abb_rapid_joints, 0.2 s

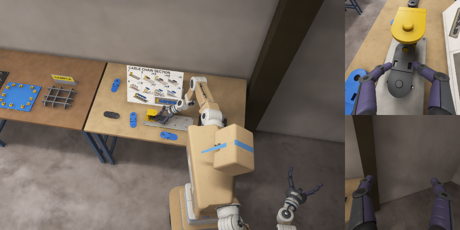R joints 48 32 -11 140 -69 -28 -172, 423 -92 530, 67 74 -7, 75 -66 8, 126, tips 0 -74 146, 0 74 147. L joints -28 80 -74 84 -33 -5 -1, -265 579 46, -71 2 -71, 2 100 0, 44, tips 0 30 145, 0 -30 145. Torso joints 667. Base. Camera -240 -460 1895, 3 49 -87, 100 -9 -1
T_ROB_R: MoveAbsJ [48.2,32.3,-11.0,140.4,-69.4,-28.1,-172.4], vmax, fine, tool0;
T_ROB_R: g_MoveTo 126.1;
T_ROB_R: Set_thumb [0.0,-74.4,146.1];
T_ROB_R: Set_index [0.0,73.6,146.7];
T_ROB_L: MoveAbsJ [-27.6,80.0,-73.9,83.9,-33.3,-5.4,-1.4], vmax, fine, tool0;
T_ROB_L: g_MoveTo 43.9;
T_ROB_L: Set_thumb [0.0,30.5,144.9];
T_ROB_L: Set_index [0.0,-30.1,145.3];
Set_torso [666.7];
Set_base [0.0,0.0,0.0];

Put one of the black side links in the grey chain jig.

T_ROB_L: MoveAbsJ [-26.8,79.7,-73.7,83.8,-34.2,-6.4,-2.0], vmax, fine, tool0;
T_ROB_L: g_MoveTo 29.1;
T_ROB_L: Set_thumb [0.0,-5.1,130.2];
T_ROB_L: Set_index [0.0,17.0,121.5];
Set_base [0.1,0.0,0.0];
